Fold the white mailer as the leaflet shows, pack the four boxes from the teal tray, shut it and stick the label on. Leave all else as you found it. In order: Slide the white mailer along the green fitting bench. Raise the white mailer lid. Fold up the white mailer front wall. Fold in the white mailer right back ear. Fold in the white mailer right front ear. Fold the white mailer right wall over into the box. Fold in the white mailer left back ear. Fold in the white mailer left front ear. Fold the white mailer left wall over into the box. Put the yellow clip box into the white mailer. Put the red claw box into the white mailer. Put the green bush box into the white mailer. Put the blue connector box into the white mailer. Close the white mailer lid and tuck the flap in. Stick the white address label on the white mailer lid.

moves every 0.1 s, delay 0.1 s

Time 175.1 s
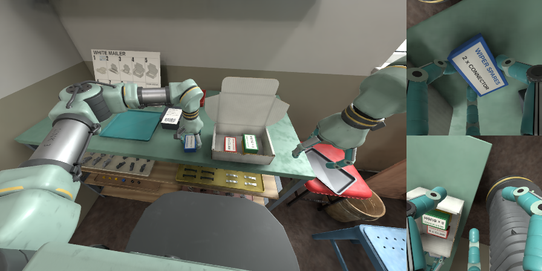C546 R585584316501599514464513408089t500448647i545526646m455526647e639534263 L488614353500600500400500500053t500542647i524480644m476481644e422549328 E507546

Li496515497m504515497
Li496516497m503516497
hold
L499495499t500478494i498516497m502516497
L499488499
L499473499i499516497m502515497
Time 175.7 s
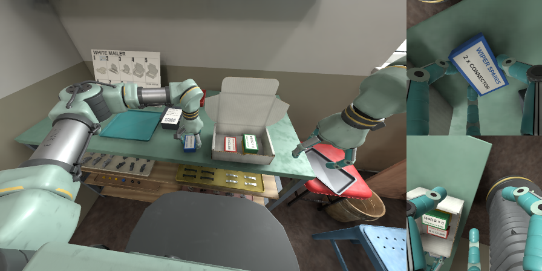C546 R585584316501599514464513408089t500448647i545526646m455526647e639534263 L488614353500600500400500500053t500543647i524482645m475483645e422549328 E507546

L499455497i500516497m501515497
L504443496
L512439494i500516497m499516497
L527450494500502500500
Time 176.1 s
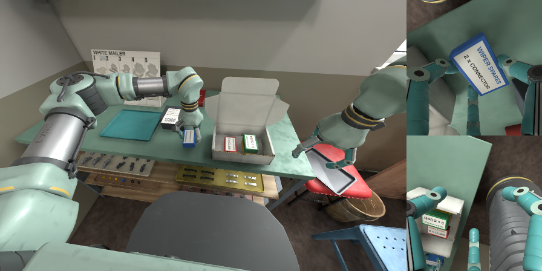C546 R585583316501599514464513408089t500448647i545526646m455526647e639534263 L489600352500600501400500500054t500544647i525483645m475483645e423539328 E507546

L544467494500503500500
L557484495500504500500
L565493495500505500500
L567497495500505500500
